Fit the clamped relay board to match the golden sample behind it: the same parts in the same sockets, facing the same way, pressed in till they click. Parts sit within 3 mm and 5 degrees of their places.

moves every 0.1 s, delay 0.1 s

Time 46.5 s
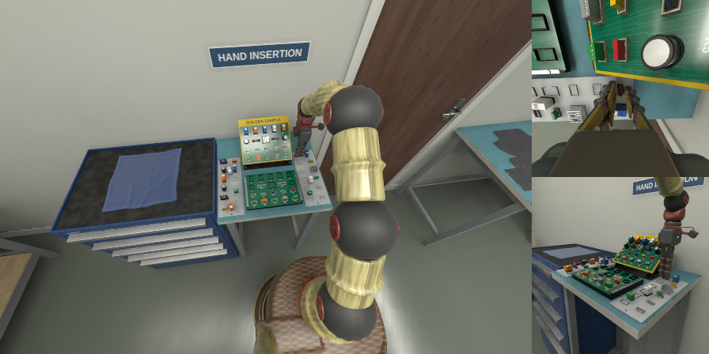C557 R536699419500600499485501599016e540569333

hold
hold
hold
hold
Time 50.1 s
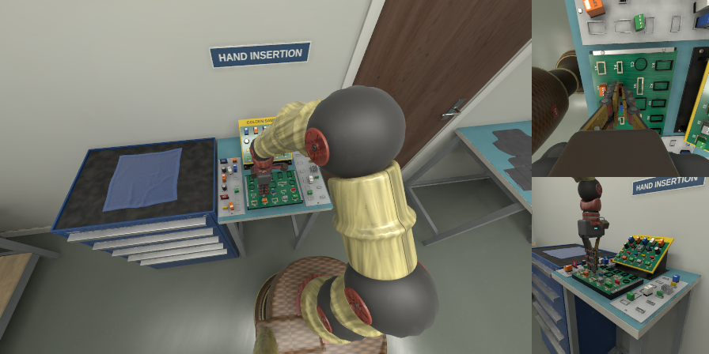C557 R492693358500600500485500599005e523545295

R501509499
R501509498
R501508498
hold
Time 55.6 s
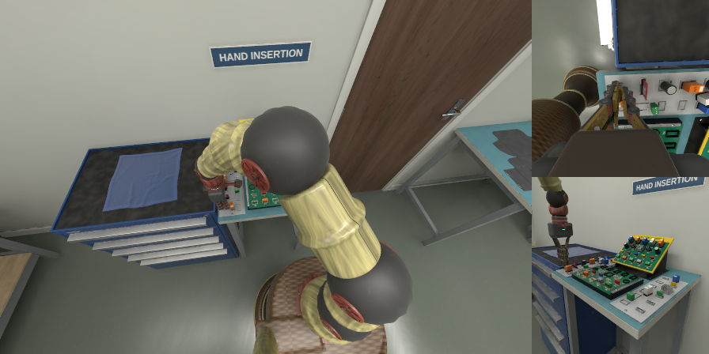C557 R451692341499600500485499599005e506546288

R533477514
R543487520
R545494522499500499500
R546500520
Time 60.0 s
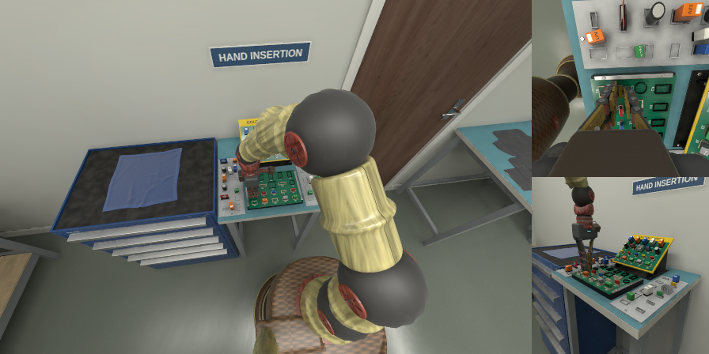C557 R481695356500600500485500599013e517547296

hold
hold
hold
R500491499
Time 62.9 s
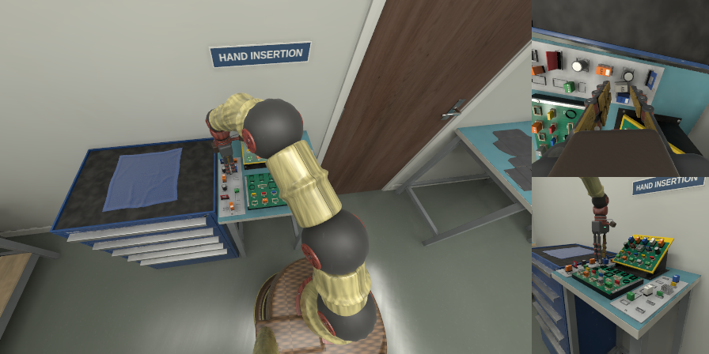C557 R451694391500600499462501592040e500566318

R501509499501500500500
R502504498
hold
R501499499
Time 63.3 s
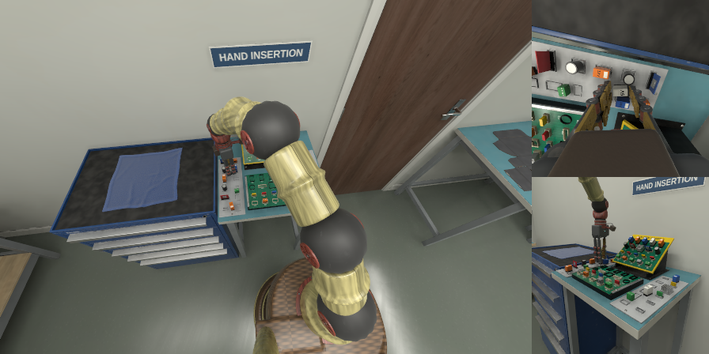C557 R451698390500600500462500592029e500567318

hold
hold
hold
hold
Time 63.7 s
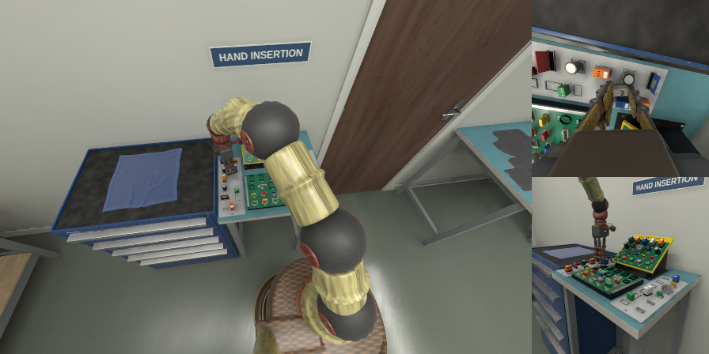C557 R451698391500600500462500592028e499567319

hold
R502491499
R502482499
R505469499500503500500
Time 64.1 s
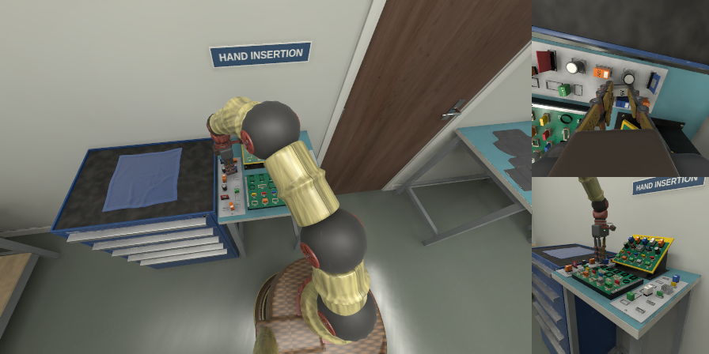C557 R451695391500600500462500592028e500566317

R511464497500509500500
R522470496500523500500
R532482495499535500500
R535493495499542500500
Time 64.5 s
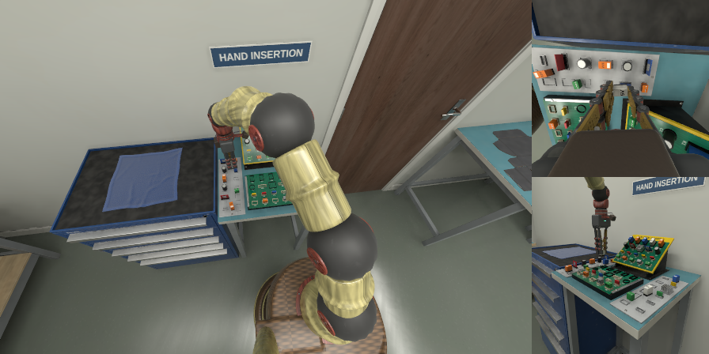C557 R458684390500600500489500599028e506559314

R531495496499544500500
R528496496499544499500
R526497496500544499500
R526498496500544499500
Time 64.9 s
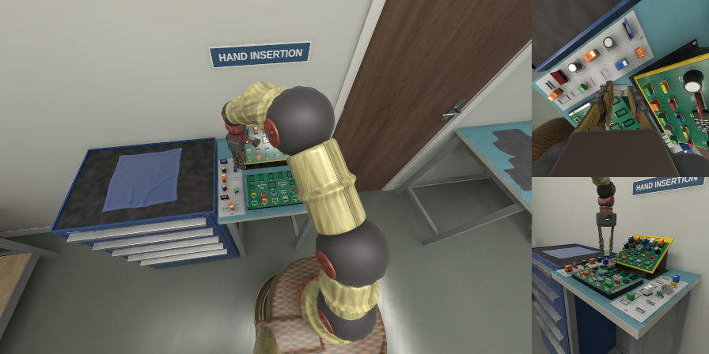C557 R469683389500600499549500587028e512555311

R525497495500544500500
R525497496500544500500
R524497496500544500500
R523498496500544499500
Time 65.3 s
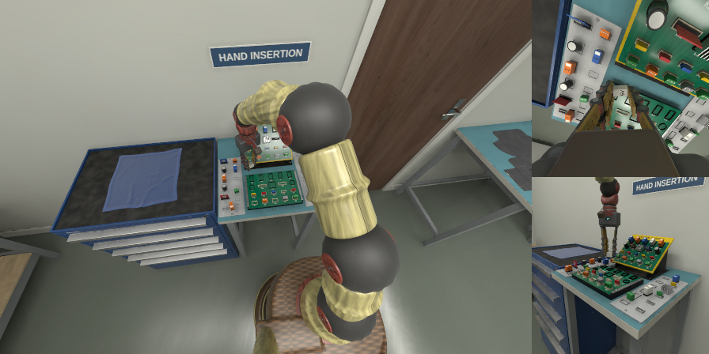C557 R479683388500600500590500543028e516553310

R523498496500544500500
R523499496500544500500
R524499496499544500500
R525499496499544499500
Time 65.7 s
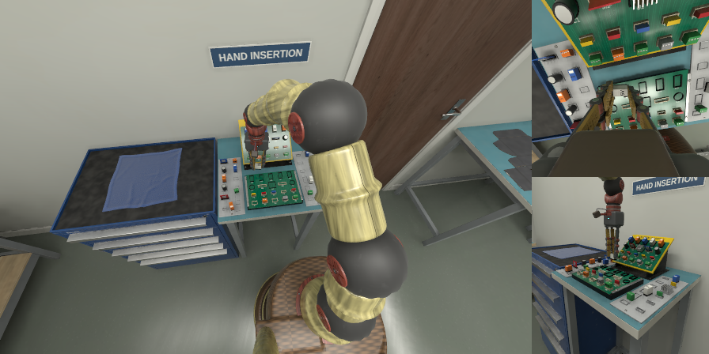C557 R488683387500600499599500483028e521551309

R525498497500544499500
R526499495501544500500
R527500495501544500500
R529501495500544500500
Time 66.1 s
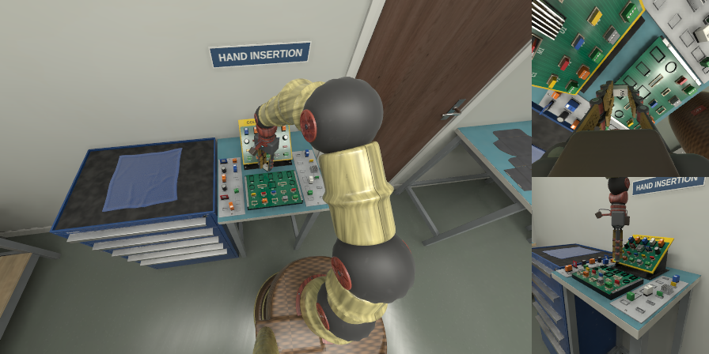C557 R498683386500600500570500429028e525549307

R531504495499544499500
R531507496500539499500
R529509496500532499500
R520511496500520500500
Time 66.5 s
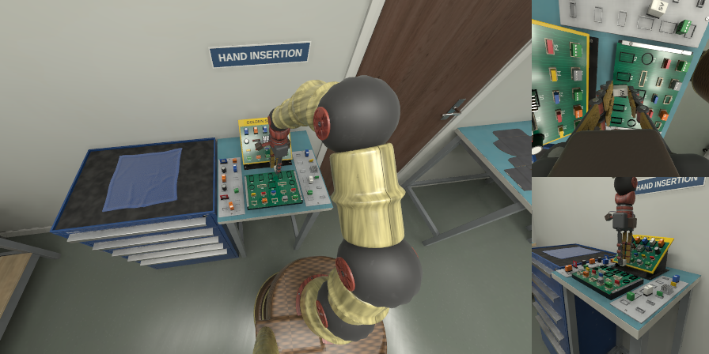C557 R509687384500600499523499403028e529549307

R510510497501509500500
R503506499
R501501499
R501498499500500500500
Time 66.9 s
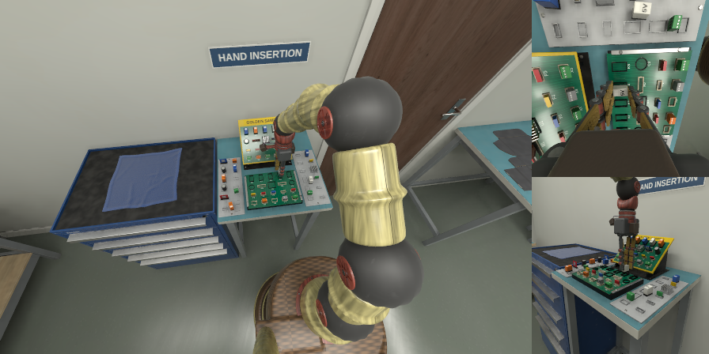C557 R512690384500600500515500401028e530550308

hold
hold
hold
hold
hold
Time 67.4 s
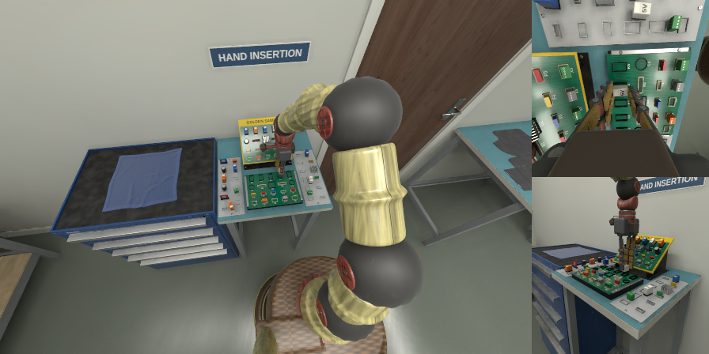C557 R512690384500600499515499401028e530550308

R501501499500500502500
R501504499500500503500
R501507499
R501508499
R500508498
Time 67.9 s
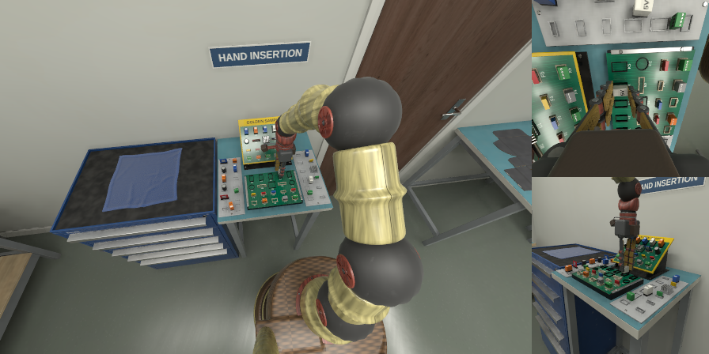C557 R512692384498600499515500401028e530551309

R501509498
R501508498500500501500
hold
hold
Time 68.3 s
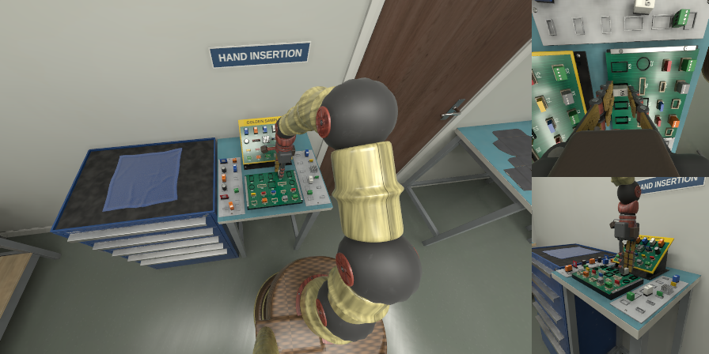C557 R511694385498600500515500401028e530552311

R501502498500500501514
R501500499500500500507
hold
R501499499500500501500
hold
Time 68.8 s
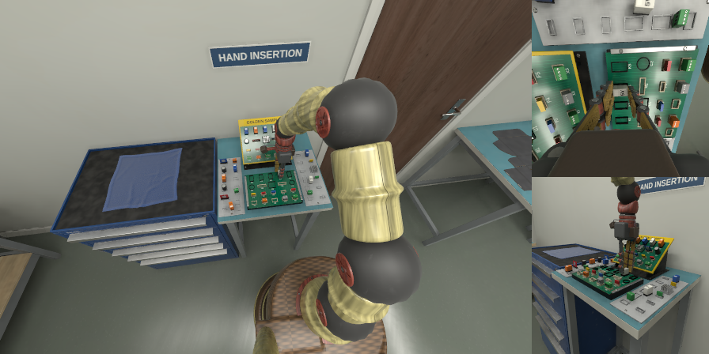C557 R511694384498600499515500401032e530552310

hold
R501498498
hold
hold
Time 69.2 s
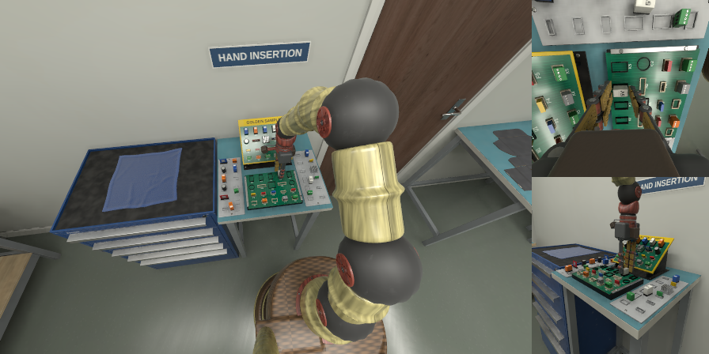C557 R511694384497600500515500401035e530551310

hold
R501491499
R502482499
R504470501
R509465503500500500481
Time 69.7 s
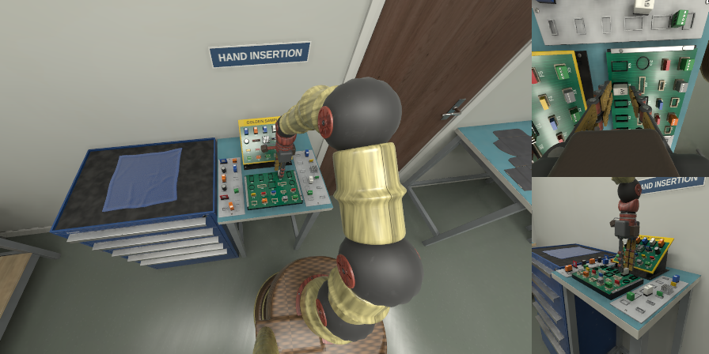C557 R512690384497600500515500401035e531549307

R523470512
R538481521500500499500
R548491527
R549496528
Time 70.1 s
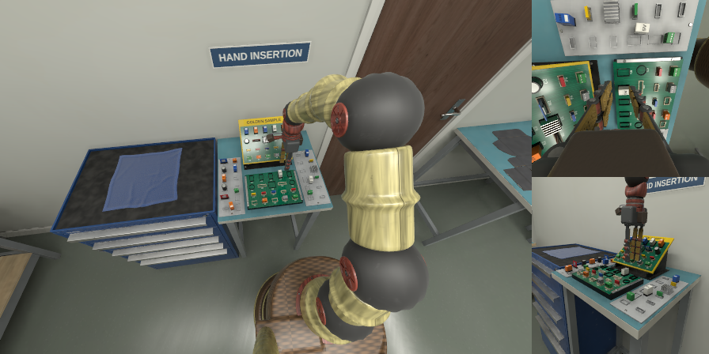C557 R522679391497600500515500401034e537548308

R549500526500500498500
R548501526
R546508525501500498500
R543516523
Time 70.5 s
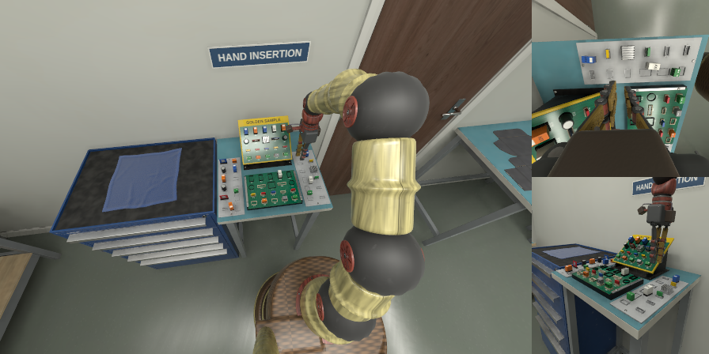C557 R540680402498600499515499401016e544553316

R533525517
R522528511
R510524504
R503516501
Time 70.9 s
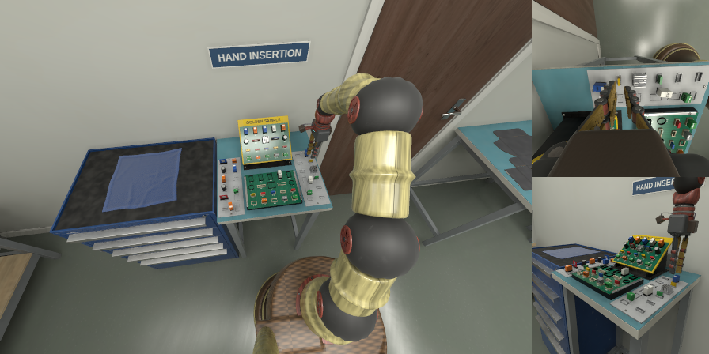C557 R552690408499600499515499401016e548560323

R500507499501500499500
hold
hold
hold
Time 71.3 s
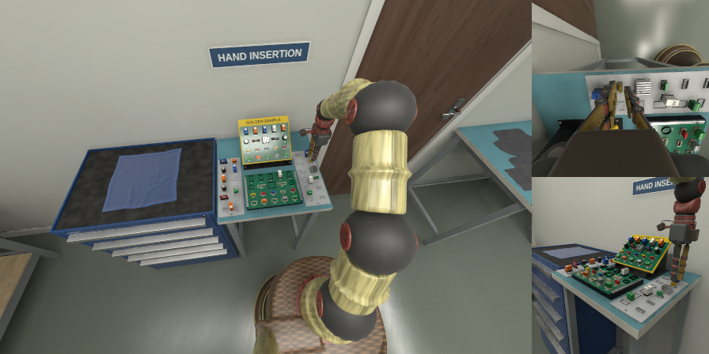C557 R553694409500600500515500401016e548561324

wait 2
R499498499
hold
R499498499
hold
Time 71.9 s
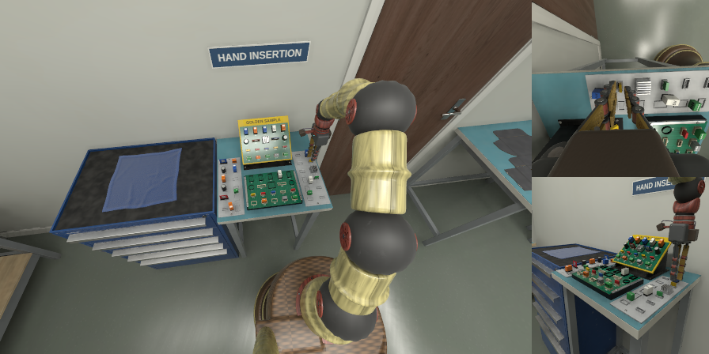C557 R552694409500600500515500401016e548561324

hold
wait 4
R500503499
R500507499
R500511498
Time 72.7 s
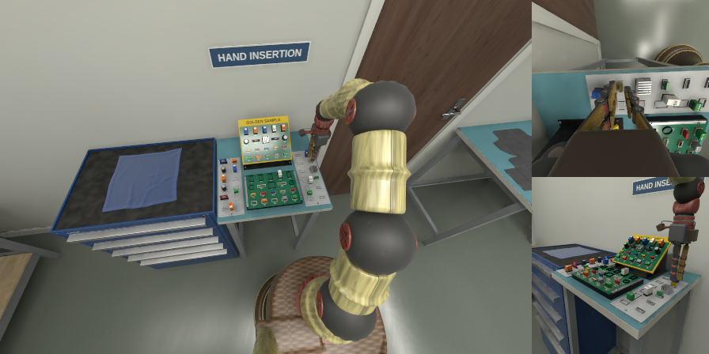C557 R552695409500600500515500401016e548562325

R500510499500500500484
R500508498
R500504499
hold
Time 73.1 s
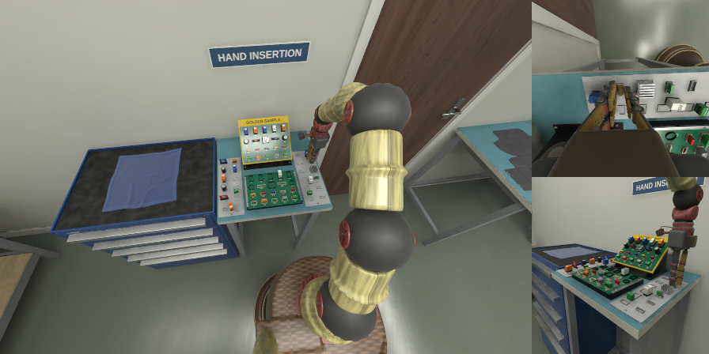C557 R552699409500600499515500401015e548563326

hold
hold
hold
hold
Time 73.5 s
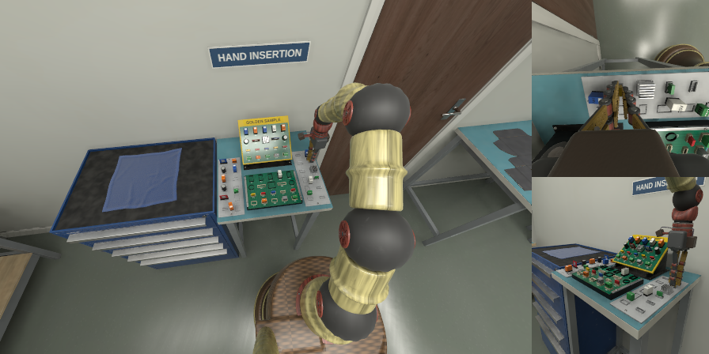C557 R552699409500600500515500401005e548563327

hold
R501491499
R499482497
R493473490
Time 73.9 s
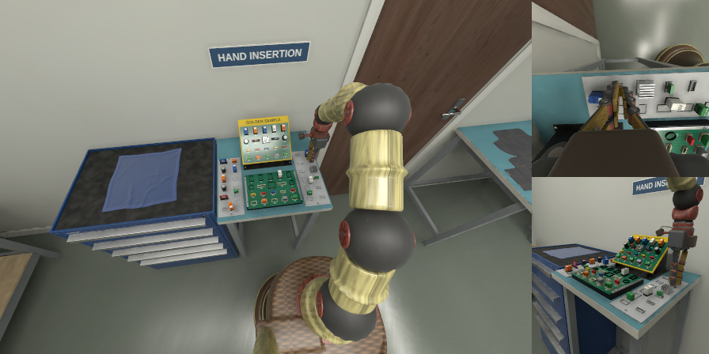C557 R552696408500600500515500401005e548562325

R484470479
R475475468
R468482460
R464491456
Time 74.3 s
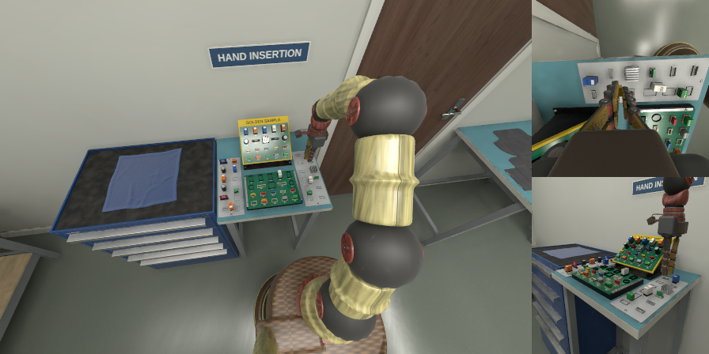C557 R543687398500600500515500401005e543553314

R463494456
R464498455
R465499455
R465501455
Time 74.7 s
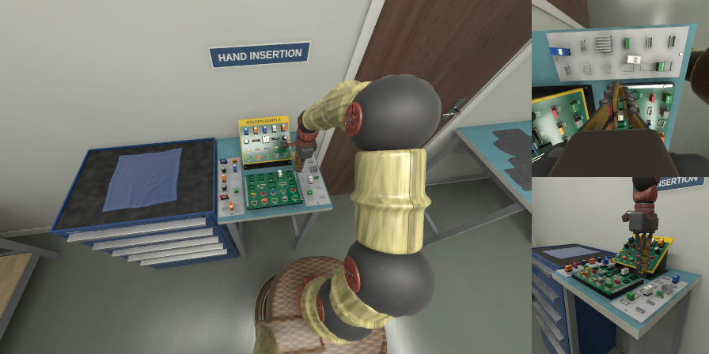C557 R529686380501600500515500401005e538546302

R465503456
R469506460
R475508467
R485510479
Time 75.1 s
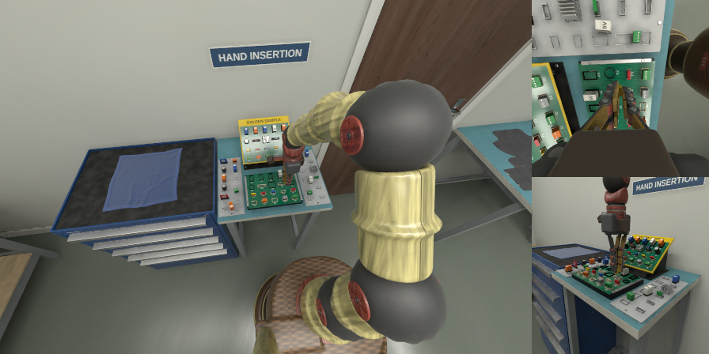C557 R517688365501600500515500401005e534543294

R494510490
R499506498500500500500
hold
hold
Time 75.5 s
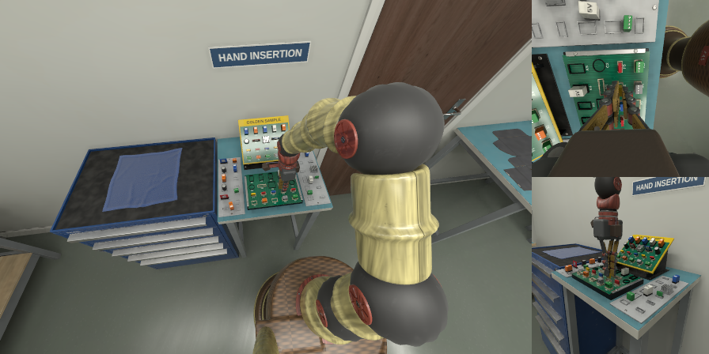C557 R515692362501600500515500401005e532544294

hold
hold
hold
hold
R502499499
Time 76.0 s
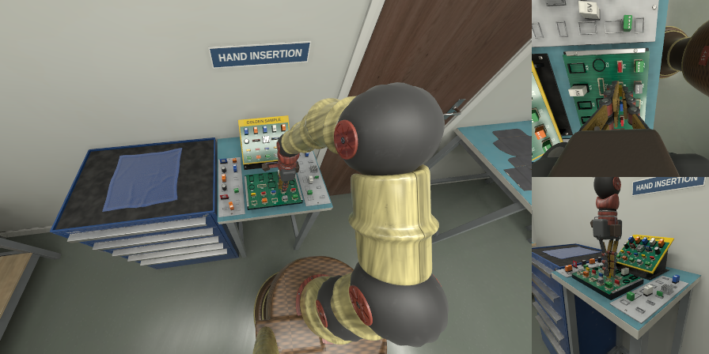C557 R515692362501600500515500401005e532544294

hold
R502498499
hold
hold
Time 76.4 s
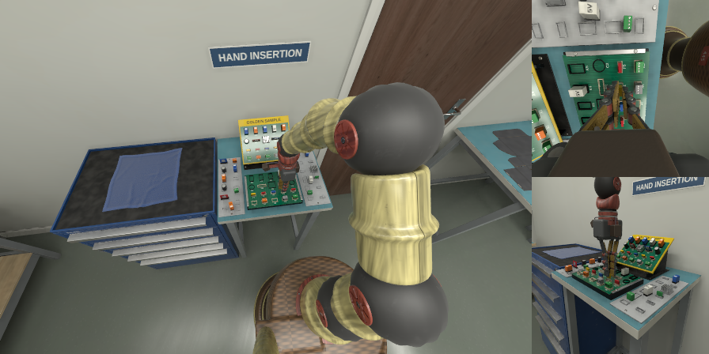C557 R515692362501600500515500401005e532544294

hold
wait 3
R501500498500500501500
R501503498500500502500
R501506498
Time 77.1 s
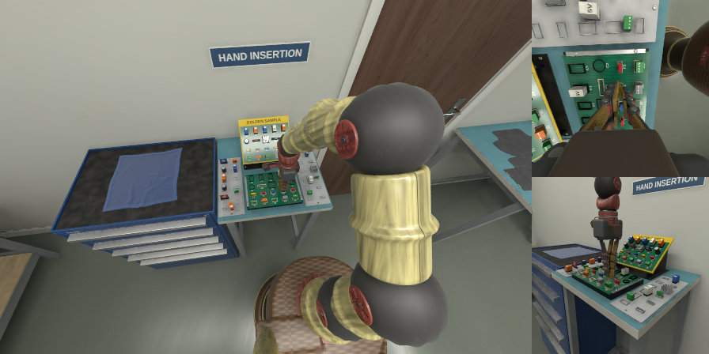C557 R515692362500600500515500401005e533544295

R501508498
R501509498
R501509498
R501508498
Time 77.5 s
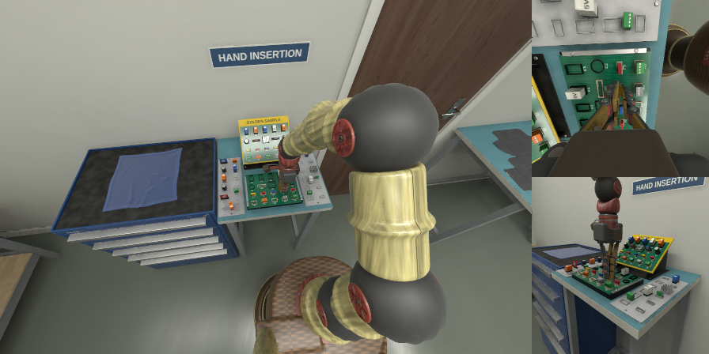C557 R515695362499600500515500401005e532545297

hold
hold
R501502498500500500514
R501500499500500500507
hold
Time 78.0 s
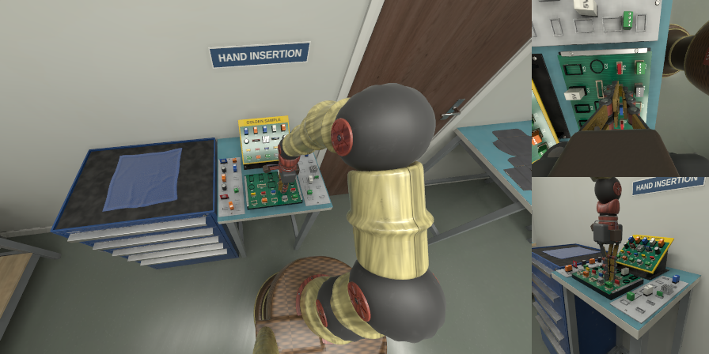C557 R515695362499600500515500401005e532545297

R502499499
hold
hold
hold
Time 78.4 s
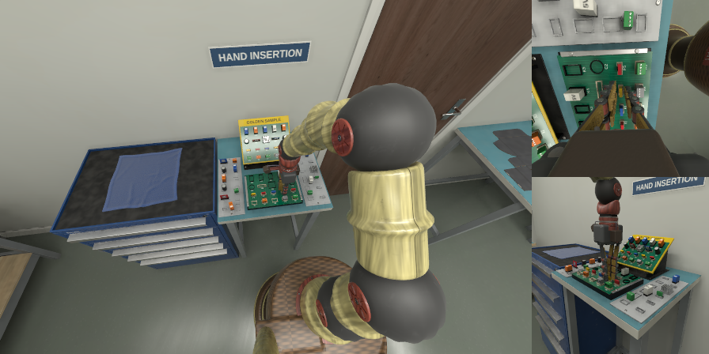C557 R515695362499600500515500401013e532545296

hold
hold
R501491499
R499483499500500500521
R489476500
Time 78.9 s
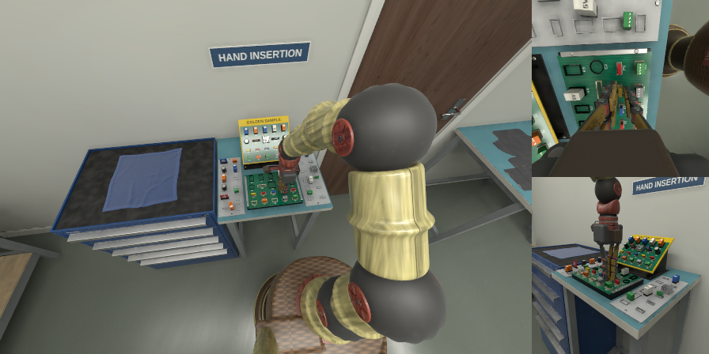C557 R515694362499600500515500401013e533544294

R477477501
R463482503
R453489504
R447494504
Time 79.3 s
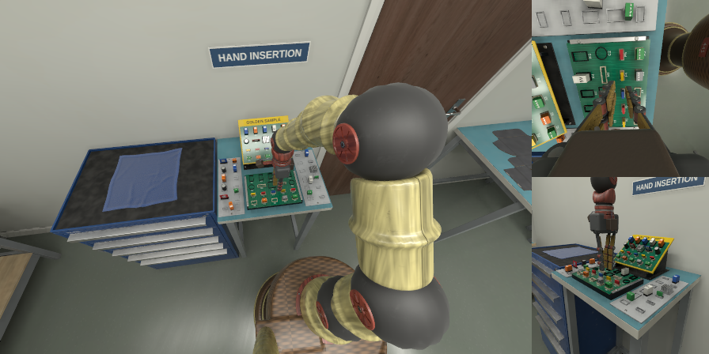C557 R504686363500600500515500401028e528543293

R446496504
R447497504
R447497504
R447499504
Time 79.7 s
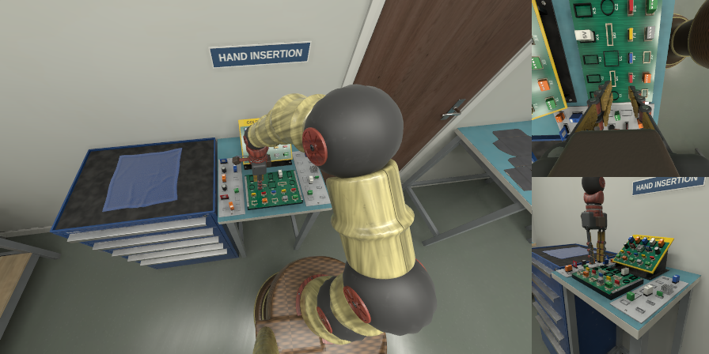C557 R483685364501600500515500401034e519546296

R447500504
R447501504
R448502504500500501500
R455505503
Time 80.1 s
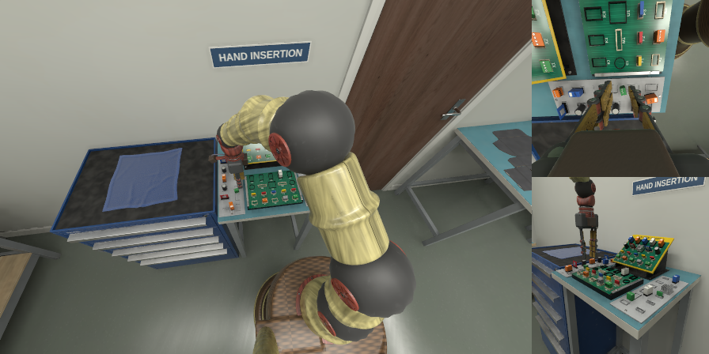C557 R461685366500600500515500401034e508551300

R463508502
R477509501
R490508500
R499504499
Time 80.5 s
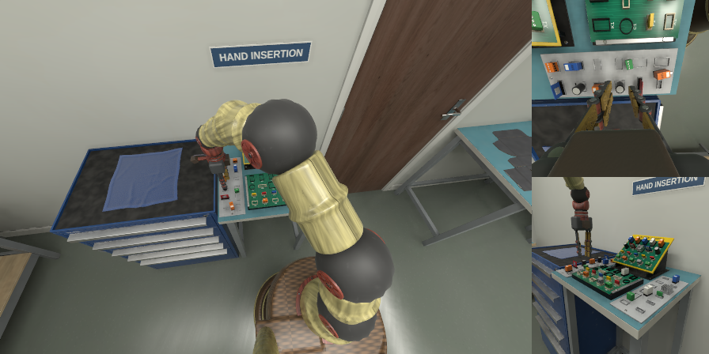C557 R448689367501600500515500401034e502555303

R502501499
hold
hold
Re494501507
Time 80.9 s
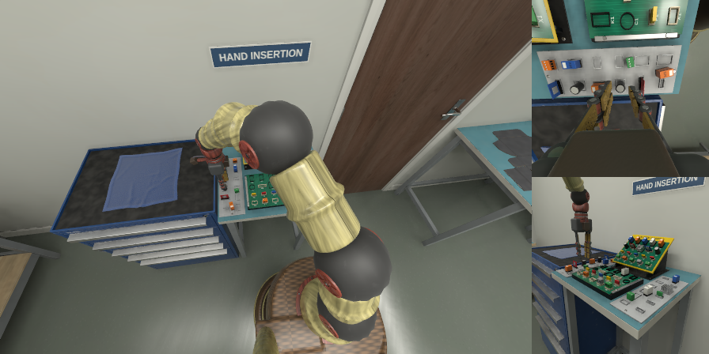C557 R447690367500600500515500401034e501556303

hold
hold
hold
hold
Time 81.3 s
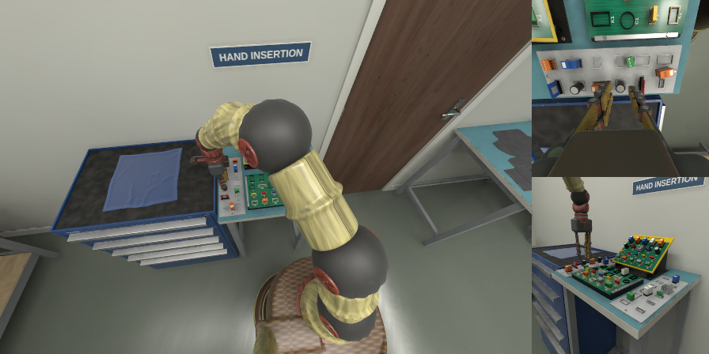C557 R447691367500600500515500401034e501555303

hold
R501497498
hold
hold
hold
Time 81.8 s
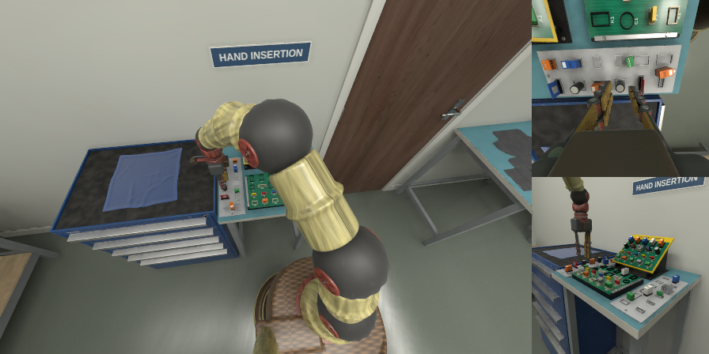C557 R447690367500600500515500401034e501555303

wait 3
R501503499
R500508499
R500513499
R500513500500500500477
